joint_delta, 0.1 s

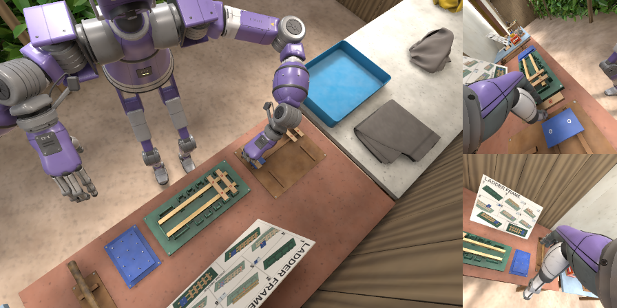R joints 112 59 -44 127 -101 109 -122, 431 -219 1182, 0 0 -100, 100 0 0, 96, tips 15 -12 123, 21 106 124, 4 106 125, -13 107 122. L joints 88 72 -77 104 108 -54 -55, 440 249 884, -1 0 -100, -26 96 1, 6, tips 15 -31 125, 15 -60 126, 6 -45 65, -10 -42 57. Torso joints 433. Base. Camera 754 -46 1770, -36 24 -90, 41 91 8

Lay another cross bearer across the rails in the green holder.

R499501500500500499500500 L520429488507437516595494t501492498i501508498m500501500r500501501 B500500500
